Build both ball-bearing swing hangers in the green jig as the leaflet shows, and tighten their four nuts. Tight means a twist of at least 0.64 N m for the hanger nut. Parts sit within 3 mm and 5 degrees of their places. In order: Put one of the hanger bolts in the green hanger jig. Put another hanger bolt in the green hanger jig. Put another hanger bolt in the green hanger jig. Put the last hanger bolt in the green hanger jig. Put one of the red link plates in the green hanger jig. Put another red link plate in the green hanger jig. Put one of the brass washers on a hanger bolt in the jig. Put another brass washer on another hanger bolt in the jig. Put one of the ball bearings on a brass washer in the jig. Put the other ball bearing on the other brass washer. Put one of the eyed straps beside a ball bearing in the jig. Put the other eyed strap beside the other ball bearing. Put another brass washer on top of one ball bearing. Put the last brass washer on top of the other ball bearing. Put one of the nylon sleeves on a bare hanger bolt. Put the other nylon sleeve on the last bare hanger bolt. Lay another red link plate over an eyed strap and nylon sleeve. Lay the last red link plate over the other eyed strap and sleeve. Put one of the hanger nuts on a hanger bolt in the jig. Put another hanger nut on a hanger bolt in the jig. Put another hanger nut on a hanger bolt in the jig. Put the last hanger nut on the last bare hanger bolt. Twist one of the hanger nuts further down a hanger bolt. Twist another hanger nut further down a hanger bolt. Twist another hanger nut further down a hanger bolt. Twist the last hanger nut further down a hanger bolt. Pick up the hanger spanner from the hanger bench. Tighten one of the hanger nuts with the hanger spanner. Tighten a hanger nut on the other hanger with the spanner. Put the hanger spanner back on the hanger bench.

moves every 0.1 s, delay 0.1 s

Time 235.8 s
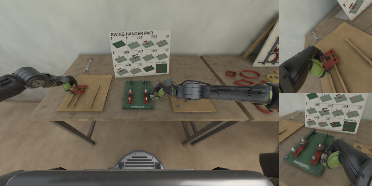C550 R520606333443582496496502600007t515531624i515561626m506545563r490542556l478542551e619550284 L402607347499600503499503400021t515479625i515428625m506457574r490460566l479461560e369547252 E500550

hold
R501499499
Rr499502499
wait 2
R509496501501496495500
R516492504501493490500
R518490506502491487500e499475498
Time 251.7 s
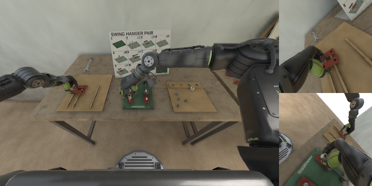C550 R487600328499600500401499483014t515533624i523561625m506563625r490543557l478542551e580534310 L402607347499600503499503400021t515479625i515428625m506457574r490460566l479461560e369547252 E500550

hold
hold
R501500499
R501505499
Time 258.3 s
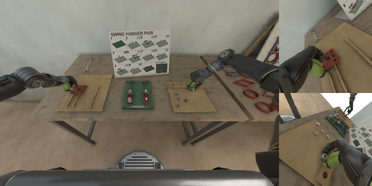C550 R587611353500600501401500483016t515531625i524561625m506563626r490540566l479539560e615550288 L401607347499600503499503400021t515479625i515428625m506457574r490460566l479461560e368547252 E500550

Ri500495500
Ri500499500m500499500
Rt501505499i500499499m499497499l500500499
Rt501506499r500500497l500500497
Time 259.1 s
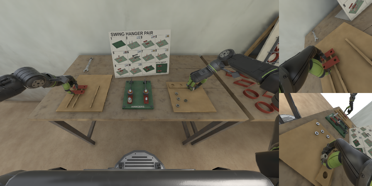C550 R587611353500600501401500483014t515531624i523559625m506562625r490540562l479540556e615550288 L401607347499600503499503400021t515479625i515428625m506457574r490460566l479461560e368547252 E500550

R500495499t500507498r500500497l500500498
R500491499t500508498m500496498r500500497l500500498
R500488499m500495498l500501498
R501491499r500501497l500501498
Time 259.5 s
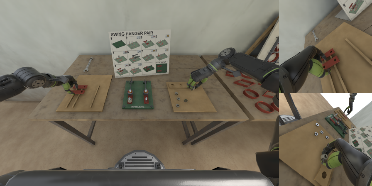C550 R587607354500600501401500483013t515532624i523558625m506562625r490540559l479540553e615549288 L401607347499600503499503400021t515479625i515428625m506457574r490460566l479461560e368547252 E500550

R501496499t500508498i499496499l500501498
Rt500509498
Rr499501499l500501499
R498498499l500501499
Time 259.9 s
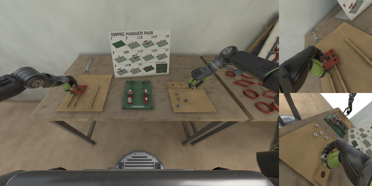C550 R587607353500600501401500483013t515532624i523558625m506562625r490541557l478541552e615549288 L401607347499600503499503400021t515479625i515428625m506457574r490460566l479461560e368547252 E500550

R489491496r499501499
R479485492t501510497r500502499e504490494
R468484487i500495499m500494498e505488493
R459486485
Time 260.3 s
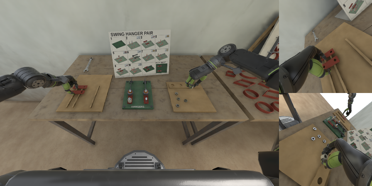C550 R579603351500600501401500483013t515532624i523558625m506562625r490543556l478542551e617545286 L401607347499600503499503400021t515479625i515428625m506457574r490460566l479461560e368547252 E500550

R455488484i499495498
R455488484
R455489484e496492504
R456491484e494491506
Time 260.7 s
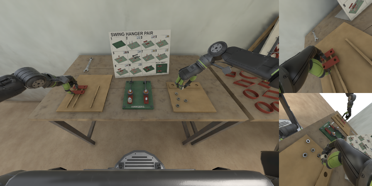C550 R559598344501600501401501483013t515532624i523558625m507562625r490543556l478542551e617543286 L401607347499600503499503400021t515479625i515428625m506457574r490460566l479461560e368547252 E500550

R455492483e493493507
R455493483e491494509
R455494483e488494512
R454495483e485493514
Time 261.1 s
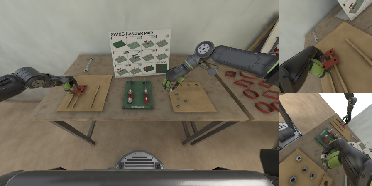C550 R539595337501600500401501483013t515532624i523558625m507562625r490543556l478542551e613539290 L402607347499600503499503400021t515479625i515428625m506457574r490460566l479461560e368547252 E500550

R454496484e483492515
R455498484e480491516
R458498484500500501500
R462500485
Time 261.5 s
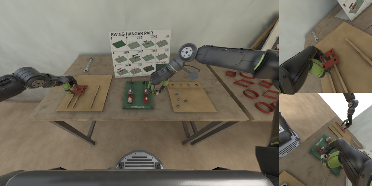C550 R519594330501600500401501483013t515532624i523558625m507562625r490543556l478542551e605535296 L402607347499600503499503400021t515479625i515428625m506457574r490460566l479461560e369547252 E500550

R474505490
R487510495
R496508497
hold
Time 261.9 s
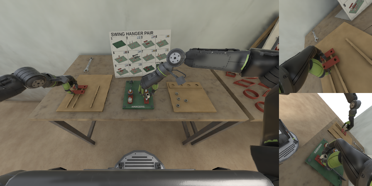C550 R511597327500600500401500483013t515532624i523558625m507562625r490543556l478542551e600536300 L402607347499600503499503400021t515479625i515428625m506457574r490460566l479461560e369547252 E500550

hold
hold
R500500500
R499502501
R499503501
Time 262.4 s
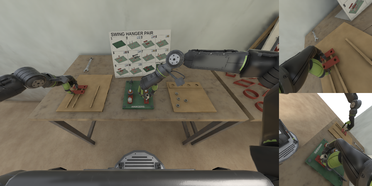C550 R511598328500600500401500483013t515532624i523558625m507562625r490543556l478542551e600537300 L402607347499600503499503400021t515479625i515428625m506457574r490460566l479461560e369547252 E500550

R500502500
R501502499
R501502499
R501502499
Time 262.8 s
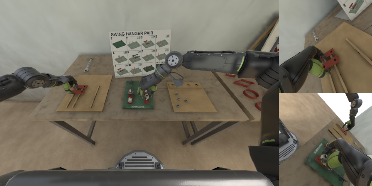C550 R511599328500600500401500483013t515532624i523558625m507562625r490543556l478542551e600537301 L402607347499600503499503400021t515479625i515428625m506457574r490460566l479461560e369547252 E500550

hold
R501500499
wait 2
R501505499e499501501
R501511499e498503502
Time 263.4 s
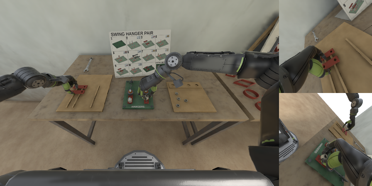C550 R511601328500600500401500483013t515532624i523558625m507562625r490543556l478542551e600538301 L402607347499600503499503400021t515479625i515428625m506457574r490460566l479461560e369547252 E500550

R501514499e498504502
R501512500
R501510499t500511497i500496499m499494497
R501507499
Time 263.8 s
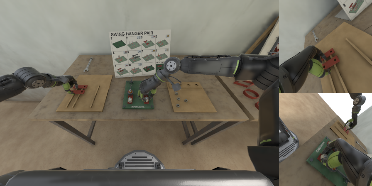C550 R511607328500600500401500483013t515532624i523558625m507562625r490543556l478542551e599540301 L402607347499600503499503400021t515479625i515428625m506457574r490460566l479461560e369547252 E500550

R501504499
hold
hold
Rt500508498i499497499m500495498
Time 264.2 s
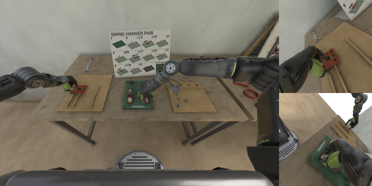C550 R511608328500600500401500483013t515532624i524558625m506562625r490543556l478542551e599540302 L402607347499600503499503400021t515479625i515428625m506457574r490460566l479461560e369547252 E500550

Rt500503500i500499500m500498500
Rt500499500i500501500m500501500
Rt500497500i500503500m500503500
Rt500495500i500505500m500505500
Rt500493500i500510500m500508500r500498504l501498502
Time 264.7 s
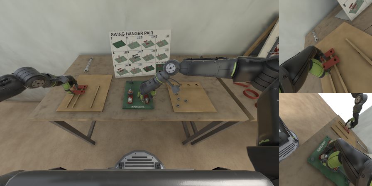C550 R511608328500600500401500483019t514529624i524561625m506565625r490543556l478542551e599540302 L402607347499600503499503400021t515479625i515428625m506457574r490460566l479461560e369547252 E500550

Rt500496500m500505500r500499503l501497503
Rm500502500r500498507l501498506
Rr500500504l500499505
Rr500499503
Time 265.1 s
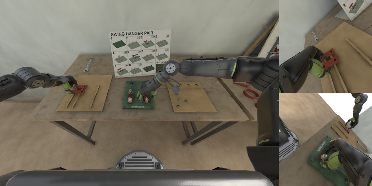C550 R511608328500600500401500483029t514525624i524569625m506569625r490541562l479539556e599540302 L402607347499600503499503400021t515479625i515428625m506457574r490460566l479461560e369547252 E500550

R501497499r500500502l500500502
R501488499t501500500r500500502l500500502
R501478499r500500502
R502474499r500500502
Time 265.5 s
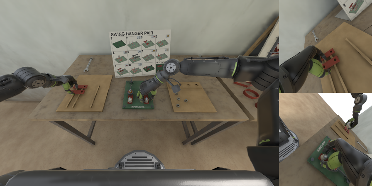C550 R511605328500600500401500483029t515525624i524569625m506569625r490541564l478539559e600539301 L402607347499600503499503400021t515479625i515428625m506457574r490460566l479461560e369547252 E500550

R505473499l501500501e504488495
R514473499r500499501e510487490
R522471499
R522475498
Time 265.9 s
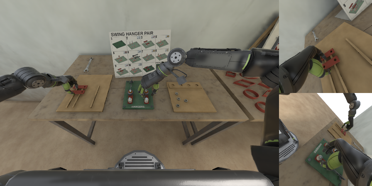C550 R516591328500600500401500483029t515525624i524569625m506569625r490540566l479539560e604534297 L402607347500600503499503400021t515479625i515428625m506457574r490460566l479461560e369547252 E500550

R518480499
R510490499
hold
hold
